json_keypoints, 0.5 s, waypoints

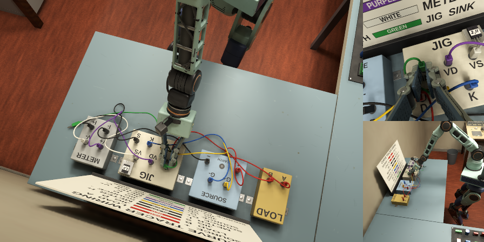R 637 210 878, 61 20 -77, 31 -95 0, 11. Base. Camera 729 342 1772, -23 -18 -95, -58 81 -1
{"arm": {"points": [564.2, 186.2, 969.9, 632.4, 224.4, 877.5, 641.8, 195.1, 877.5]}, "base": [0.0, 0.0, 0.000]}

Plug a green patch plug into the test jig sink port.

{"arm": {"points": [563.9, 187.5, 970.6, 630.1, 232.7, 878.5, 644.2, 189.0, 878.5]}, "base": [-0.2, -0.1, 0.000]}
